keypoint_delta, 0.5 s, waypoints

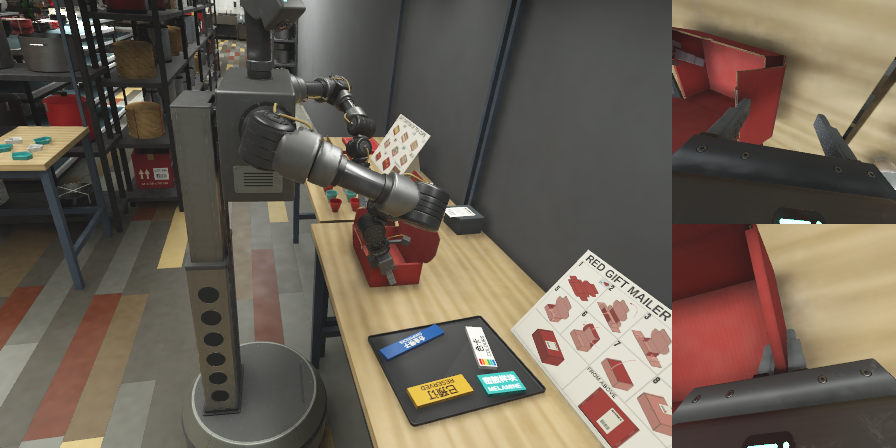R 224 761 1043, 41 91 7, 17 0 -98, 10. L 148 650 1349, 17 92 -35, -13 37 92, 89. Base. Camera 787, 3 48 88, 100 -6 0

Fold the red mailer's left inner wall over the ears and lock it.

R499508499509496499508496508 L507527435539493509528491499 B500500500
